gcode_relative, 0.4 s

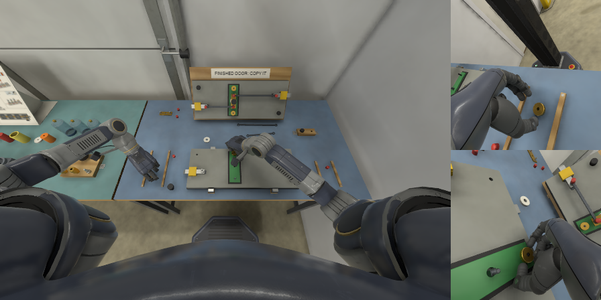R 449 -43 43, 1 -1 -100, 76 65 0, 18, tips 17 23 107, 17 70 108, 6 43 74, -10 41 64, -21 40 57. L 347 335 45, 0 0 -100, 71 71 0, 37, tips 15 -21 124, 24 -73 125, 7 -73 125, -10 -40 66, -21 -39 60. Base. Head 0 60. Camera 100 1 692, 50 0 -87, 0 -100 0

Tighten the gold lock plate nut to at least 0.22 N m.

T1 G91 G1 X0.6 Y0.5 Z0.1 A0.1 B0.3 C39.4 S18.4
T1 M100 (ring) 0.0 -1.0 1.1
T1 M100 (little) -0.1 -0.1 1.0
T2 G91 G1 X0.3 Y-0.2 Z0.0 A0.0 B0.0 C0.0 S37.0
